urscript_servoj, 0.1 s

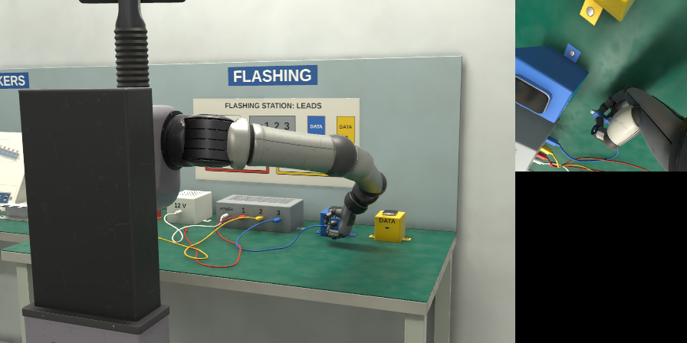R joints 78 53 78 55 141 66 -88, 574 -251 43, 28 94 -22, -15 -18 -97, 0, tips 12 31 89, 16 45 92, 5 36 58, -8 32 49. Torso joints 756. Base. Camera -1025 -708 452, 92 37 -15, 37 -93 -2
servoj([1.3649, 0.9316, 1.3592, 0.9529, 2.4593, 1.1502, -1.5313])
rq_move(255)
set_thumb([0.012, 0.031, 0.089])
set_index([0.016, 0.045, 0.092])
set_middle([0.005, 0.036, 0.058])
set_ring([-0.008, 0.032, 0.049])
set_torso([0.756])
set_base([0.000, 0.000, 0.0000])

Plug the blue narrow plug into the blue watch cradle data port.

servoj([1.5152, 1.0068, 1.2474, 1.1739, 2.2260, 1.0566, -1.3269])
set_thumb([0.018, 0.052, 0.074])
set_index([0.021, 0.023, 0.072])
